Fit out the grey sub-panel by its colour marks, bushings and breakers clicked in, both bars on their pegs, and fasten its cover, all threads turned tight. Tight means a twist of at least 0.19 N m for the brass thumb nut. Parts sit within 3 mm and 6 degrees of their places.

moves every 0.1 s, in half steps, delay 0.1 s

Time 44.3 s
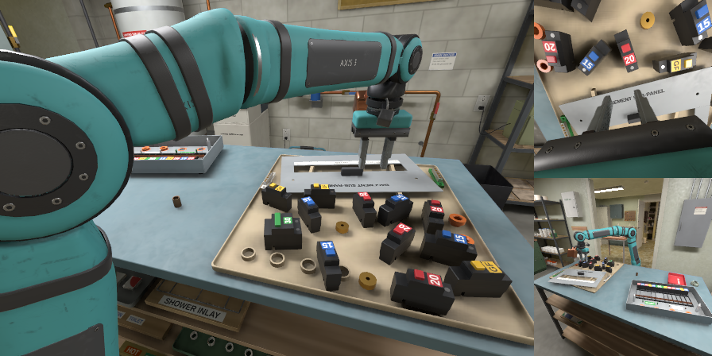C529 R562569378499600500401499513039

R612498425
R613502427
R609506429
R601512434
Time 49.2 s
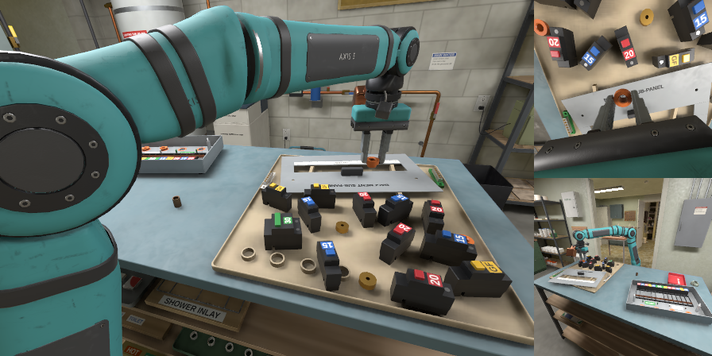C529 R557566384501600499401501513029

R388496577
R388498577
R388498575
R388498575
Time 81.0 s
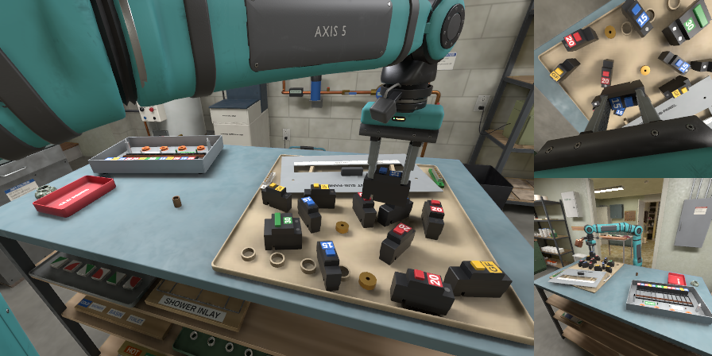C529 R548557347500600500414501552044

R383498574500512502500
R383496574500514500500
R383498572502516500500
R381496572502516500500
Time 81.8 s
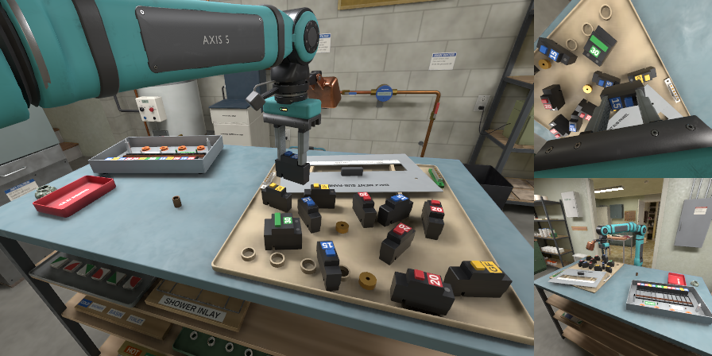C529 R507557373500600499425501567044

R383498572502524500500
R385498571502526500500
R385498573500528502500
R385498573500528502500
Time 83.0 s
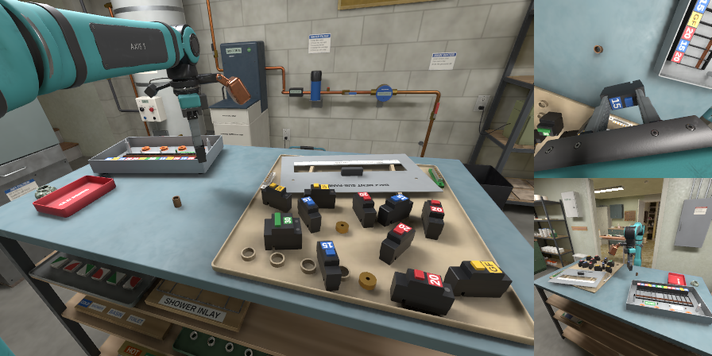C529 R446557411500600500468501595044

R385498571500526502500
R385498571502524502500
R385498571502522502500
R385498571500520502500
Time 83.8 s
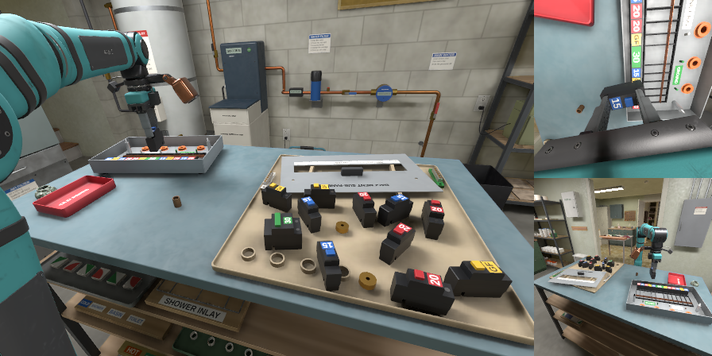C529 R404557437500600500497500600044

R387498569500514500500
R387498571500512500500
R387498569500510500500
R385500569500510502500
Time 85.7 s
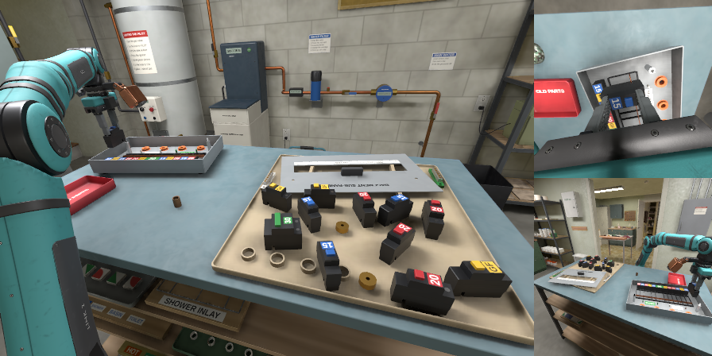C529 R354563468500600500513500599044

hold
R500510498
R500526498
R500550496
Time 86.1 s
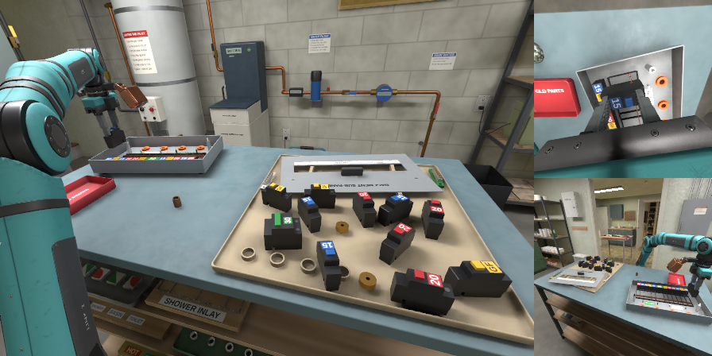C529 R354564468500600500513500599044

R500562496
R500560496
R500546498
R500532498
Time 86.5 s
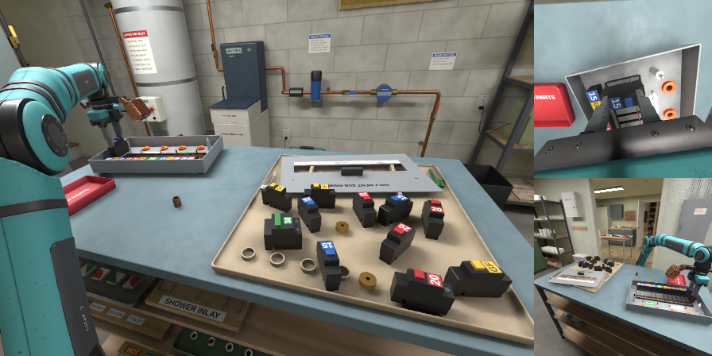C529 R354575468500600500513500599044

R500526496
R500530496
R500534496
R500536498
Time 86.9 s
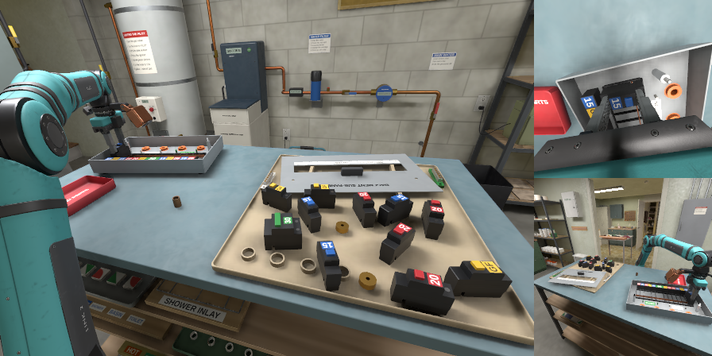C529 R354580467500600500512500599044

R500544498
R500546498
R500544498
R500530498
R500514498
R500502498
R500492498
R500490498
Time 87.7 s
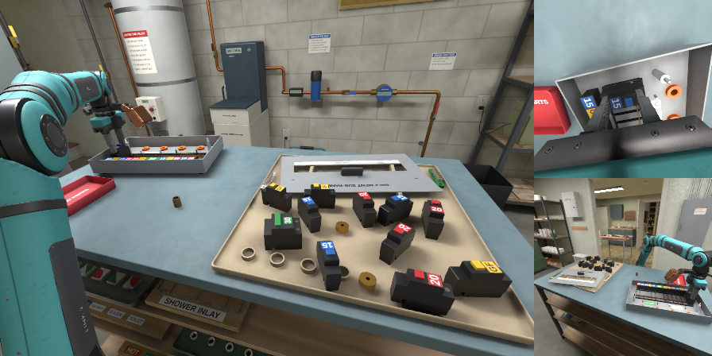C529 R354580467500600500512500599044

hold
hold
R500490496500500500510
R500490496500500500509
hold
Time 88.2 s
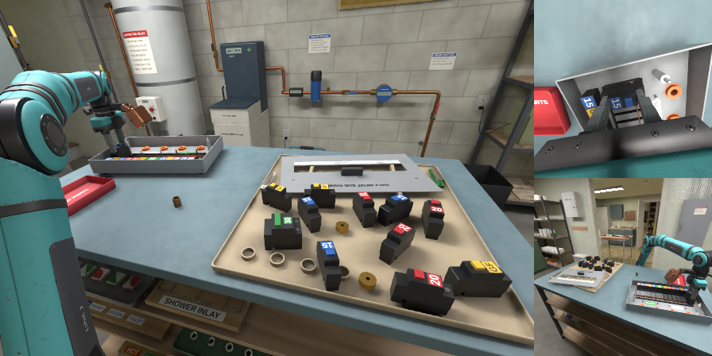C529 R354580468500600500513500599054

hold
R500496498
R502476498
R509454493
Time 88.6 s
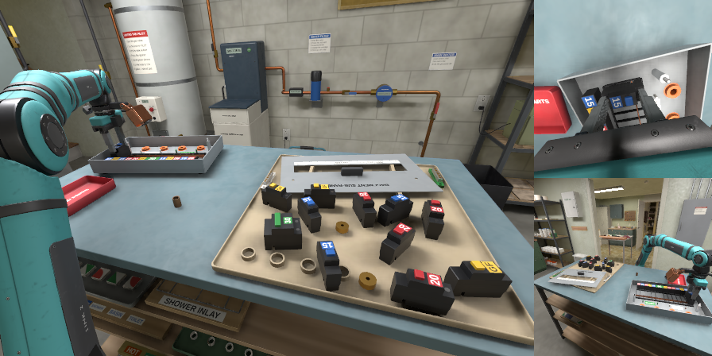C529 R354579468500600500513500599053

R536442477500498500500
R567446457
R595462438500494500500
R611476429500492500500
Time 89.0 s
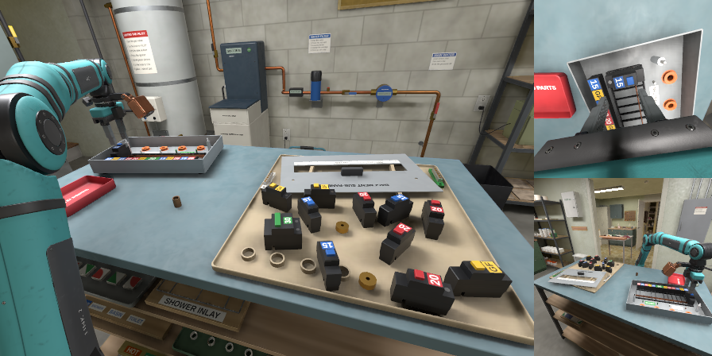C529 R362570463500600500512500599053

R617490426500488500500
R619496426500486500500
R619496426500484500500
R617496426500480498500
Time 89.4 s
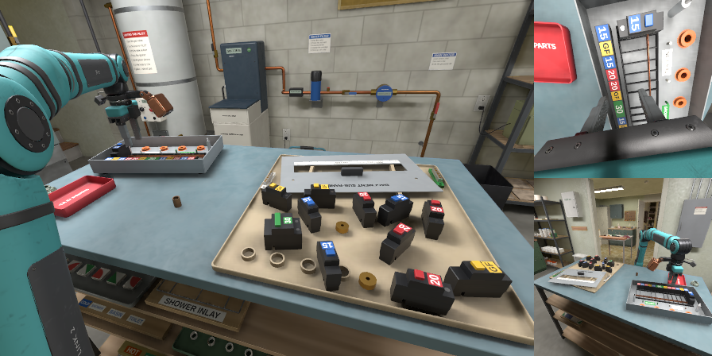C529 R382569451499600500504500600053

R617496426500476498500
R617498426500474498500
R619498426500472500500
R619496426500468500500
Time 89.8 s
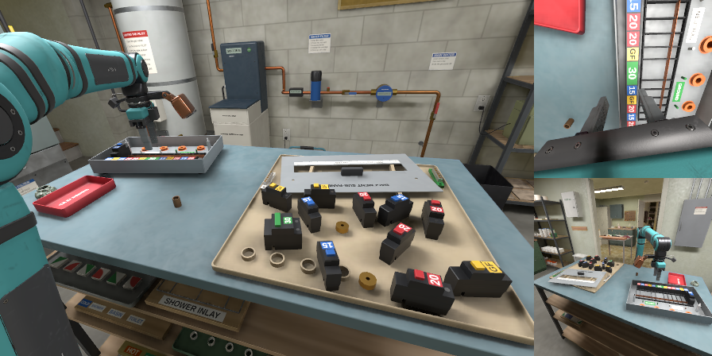C529 R403569438499600500489500599053

R619496426500464498500
R617496426500462498500
R617496426502460498500
R619496426502458498500
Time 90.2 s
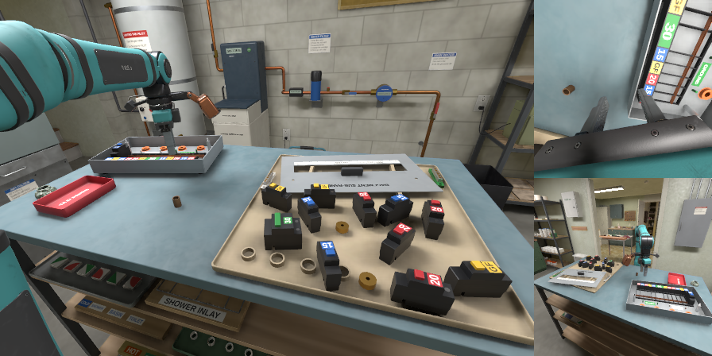C529 R424569426499600500468500595053

R619496426500458498500
R619498426500460498500
R617498426500464500500
R619496426500466500500
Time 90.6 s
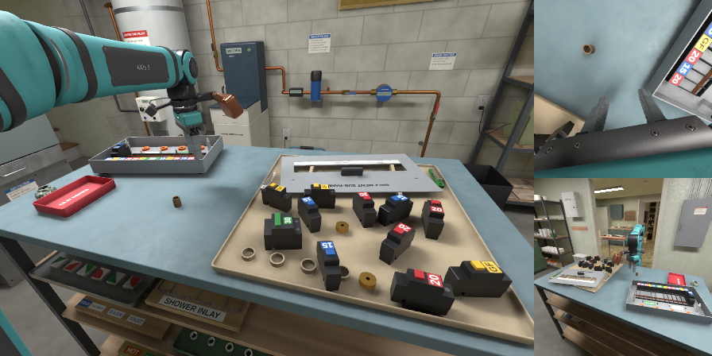C529 R446569413500600500445500583053

R619496426500468498500
R619496426500470498500
R619498426500474498500
R617498426500478498500
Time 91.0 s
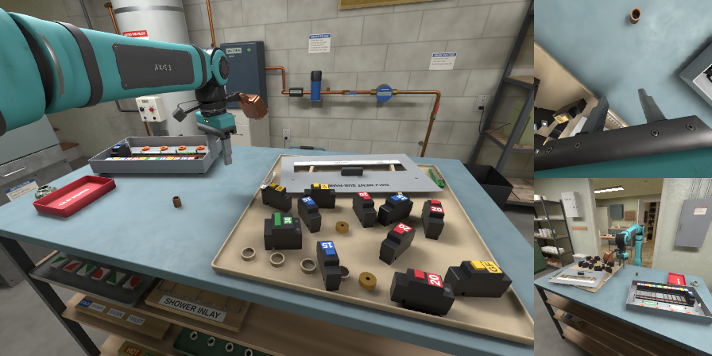C529 R467569401499600500429499571053

R619500426500482498500
R617502428500484498500
R611508431500488498500
R599514438500490498500
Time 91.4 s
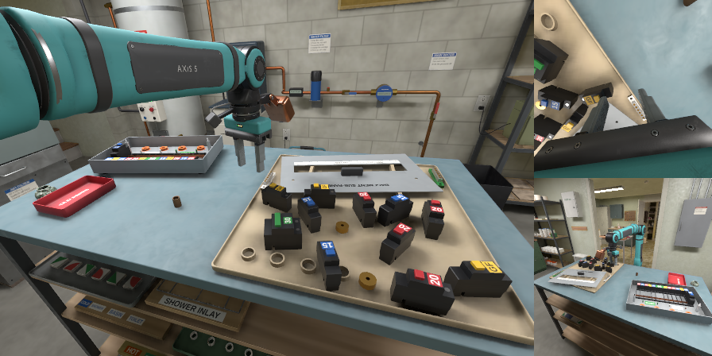C529 R488569388499600500421499562053

R573520454500492498500
R546522472
R519516488
hold
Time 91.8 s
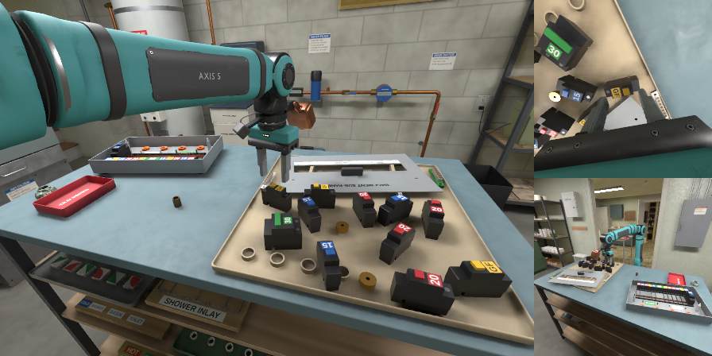C529 R500573381500600500419500558053

hold
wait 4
R498498500
hold
hold
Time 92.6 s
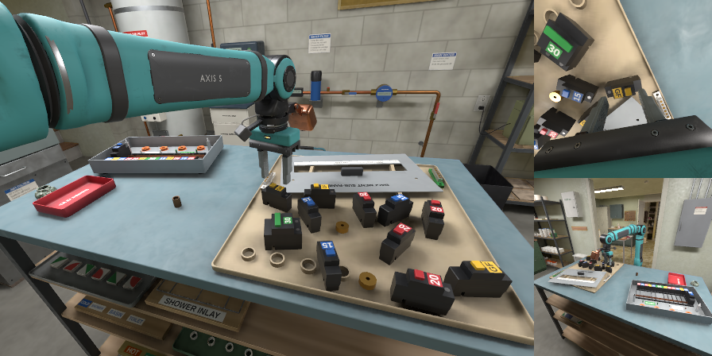C529 R501574381500600500419500558053

hold
R500518498
R500538498
R500550500
R500542500
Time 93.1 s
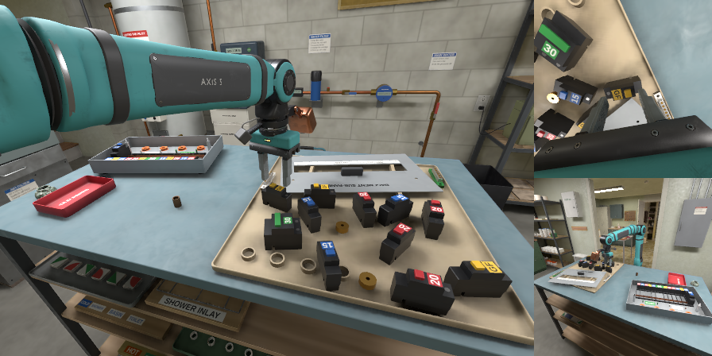C529 R501577381500600500419500558053

R498526498
hold
R498500498
R500498498500500500460
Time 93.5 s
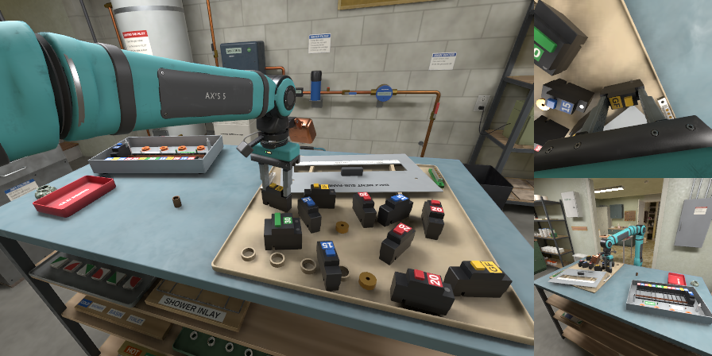C529 R501583381500600500419500558053

R500498500500500500460
R500498498500500500460
R500498498500500500490
R500498498500500500490
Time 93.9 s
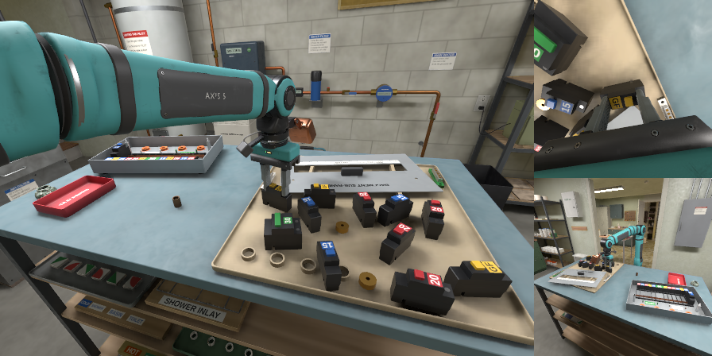C529 R501583381500600500419500558044

R500498498500500500490
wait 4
R500476498
R500450498
R498412498
R492388503
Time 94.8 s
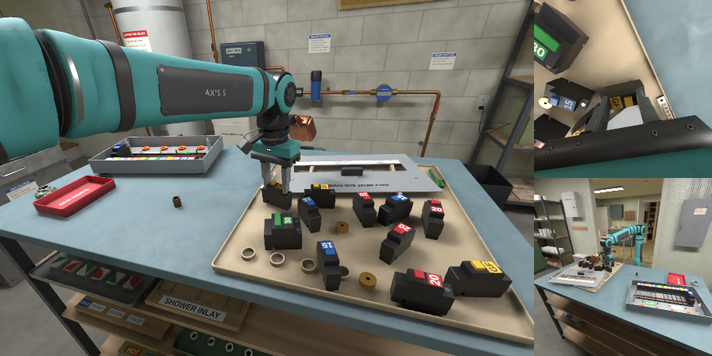C529 R501580381500600500419500558044

R471388516500502500500
R445406535
R416440551500506500500
R397464562500508500500
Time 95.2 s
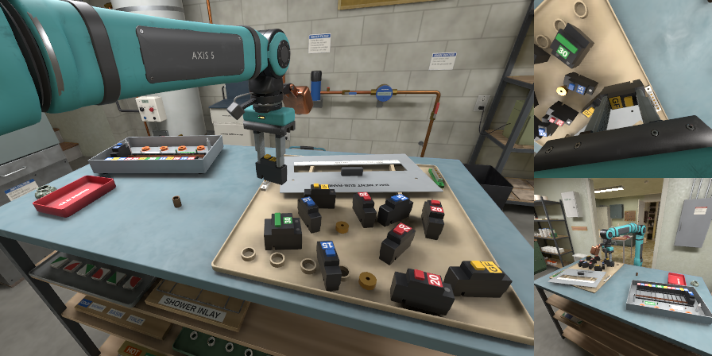C529 R497561383500600500419500559044

R387484567500512502500
R385492569500514502500
R385498569500516502500
R383500572502520500500
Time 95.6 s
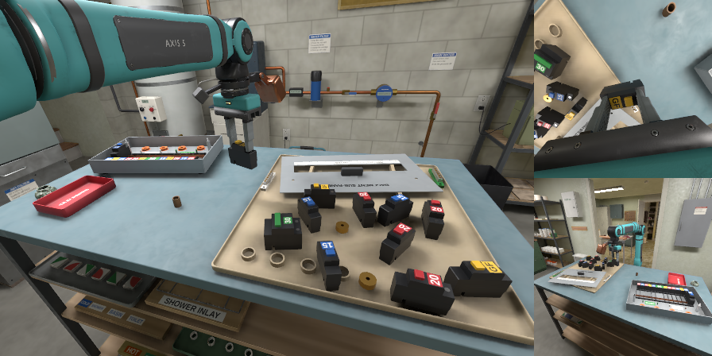C529 R478557395500600499423501564044

R383500572502522500500
R383498570502526502500
R385498569500530502500
R387498569500532502500
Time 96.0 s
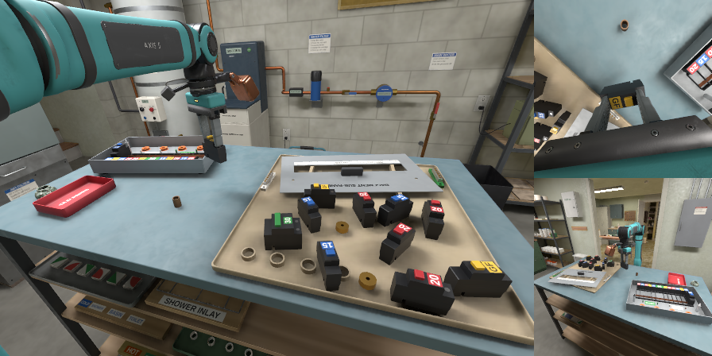C529 R457557408501600500432501573044

R385498571500536500500
R385500569500538502500
R385498569500542502500
R387498569500542502500
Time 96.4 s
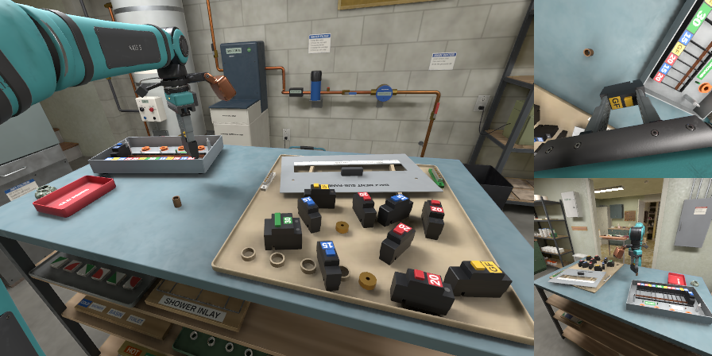C529 R436557420501600500450501586044

R387498569500542500500
R385498569502540500500
R385498569502538502500
R387496567502534502500
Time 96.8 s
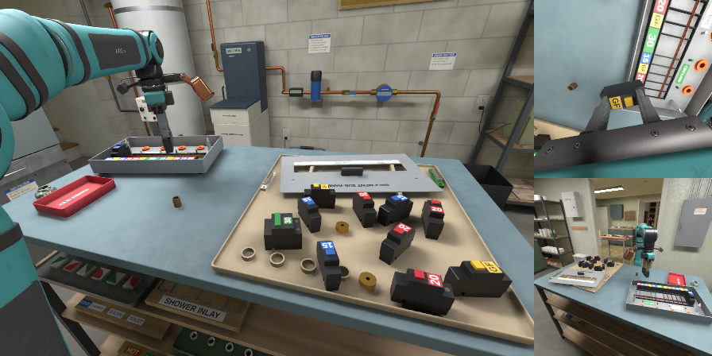C529 R416557433501600499474501596044

R387498569500532502500
R387498569500528500500
R385498569500526502500
R387498567500522502500
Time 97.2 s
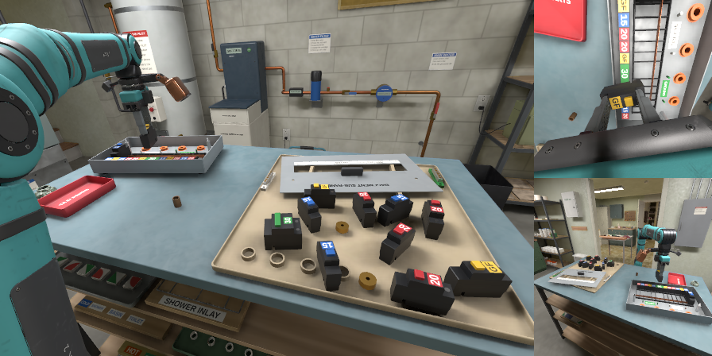C529 R396557446501600500494500600044

R387498567500520502500
R389502567500516500500
R395510563500512500500
R406520556500510502500
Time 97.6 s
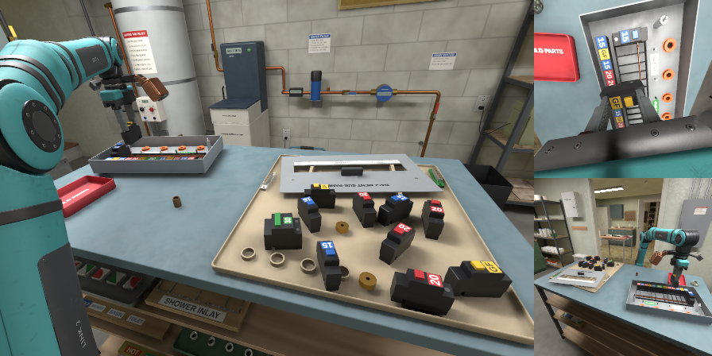C529 R375558458500600500507500600044

R433524539
R462524521500504502500
R485514507
R496506498502502500500
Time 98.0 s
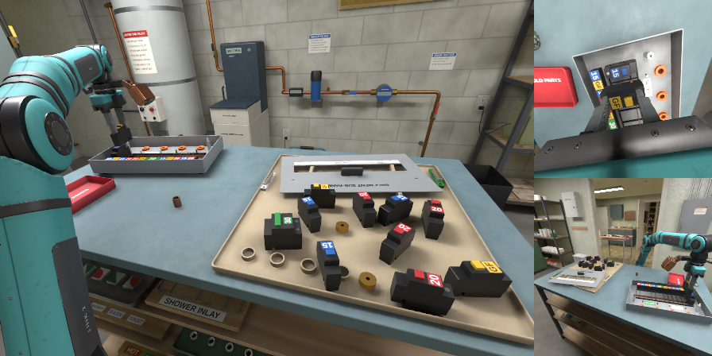C529 R362562467500600499512501599044

hold
hold
hold
hold
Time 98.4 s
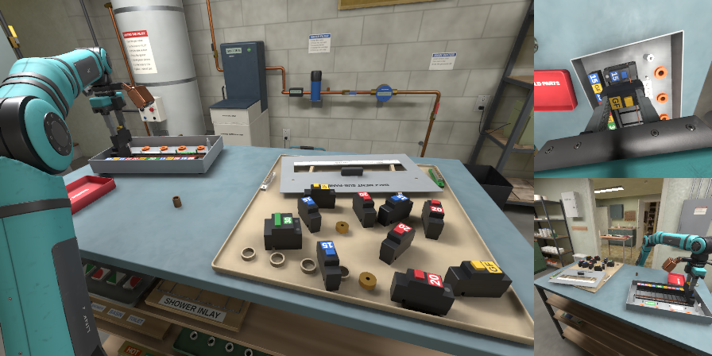C529 R361563467500600500513500599044

hold
hold
R502494496
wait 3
R500510496
R502526496
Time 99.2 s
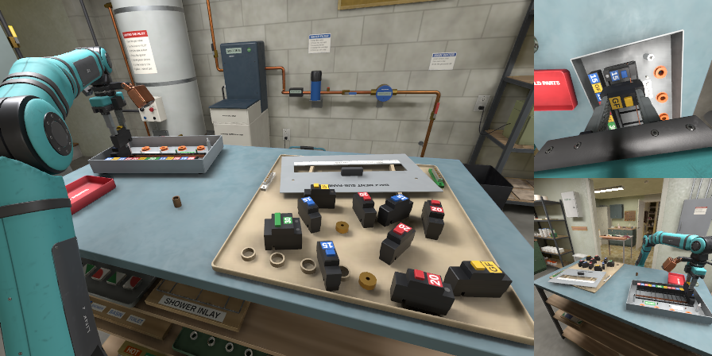C529 R361563467500600500513500599044

R502550496
R502562496
R500560498
R498546498
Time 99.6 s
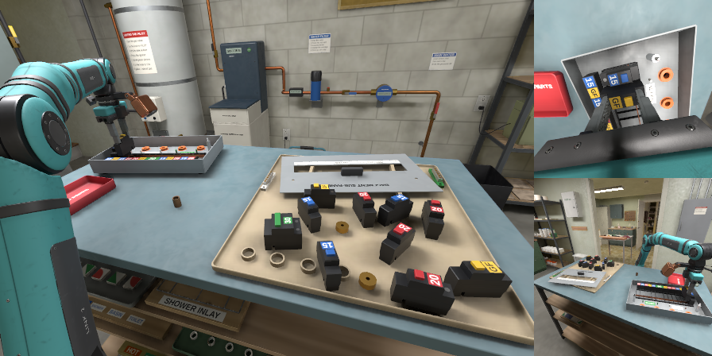C529 R361573467500600500513500599044

R498532496
R500526496
R502528496
R500532498
